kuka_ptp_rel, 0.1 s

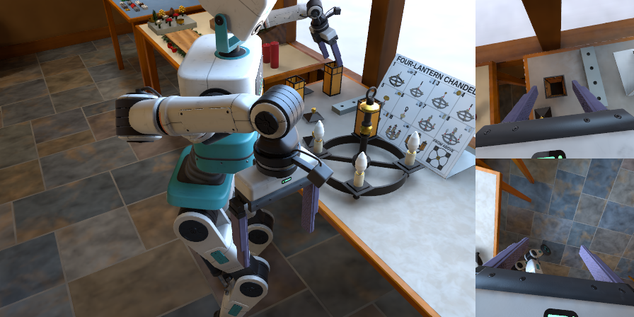R joints 31 126 -23 81 -60 106 -152, 234 -619 1145, 0 0 -100, -77 -64 0, 128. L joints 119 102 -108 98 -107 80 31, 399 643 945, 35 23 -91, 56 -83 0, 86. Torso joints 326. Base. Camera 264 -1138 1701, -14 80 -59, 99 13 -5

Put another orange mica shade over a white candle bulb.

L: PTP_REL {A1 -1.01, A2 -0.11, A3 -1.05, A4 -0.22, A5 -0.38, A6 -2.10, A7 0.45}
